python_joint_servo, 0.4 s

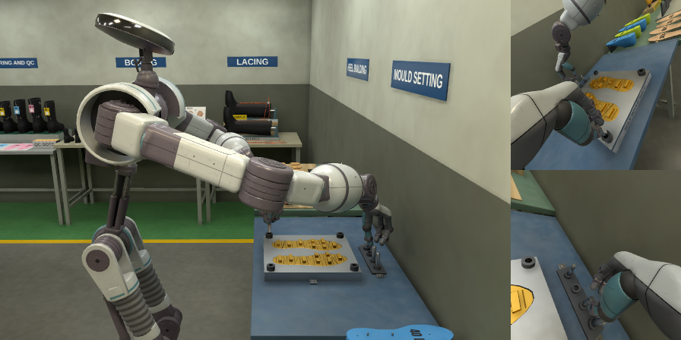R joints 88 29 -93 77 66 -43 23, 835 -26 910, -1 0 -100, 83 56 -1, 24, tips 21 36 153, 33 81 154, 9 81 154. L joints 54 63 -70 139 28 -58 47, 463 124 934, 7 -4 -100, -83 55 -8, 0, tips 22 -48 153, 33 -65 154, 9 -70 155. Torso joints 539. Base. Camera 439 -1426 1547, -2 97 -26, 100 1 -1
right.servo_j([1.543, 0.508, -1.621, 1.349, 1.148, -0.745, 0.395])
right.gripper.move(0.024)
right.move_thumb(0.021, 0.036, 0.153)
right.move_index(0.033, 0.081, 0.154)
right.move_middle(0.009, 0.081, 0.154)
left.servo_j([0.946, 1.107, -1.229, 2.422, 0.486, -1.009, 0.825])
left.gripper.move(0.000)
left.move_thumb(0.022, -0.048, 0.153)
left.move_index(0.033, -0.065, 0.154)
left.move_middle(0.009, -0.070, 0.155)
torso.move(0.539)
base.move(0.000, 0.000, 0.000)

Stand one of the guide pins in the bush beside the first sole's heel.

right.gripper.move(0.025)
left.servo_j([0.951, 1.097, -1.237, 2.425, 0.472, -1.037, 0.810])
left.move_thumb(0.022, -0.063, 0.148)
left.move_index(0.032, -0.059, 0.151)
left.move_middle(0.008, -0.060, 0.150)
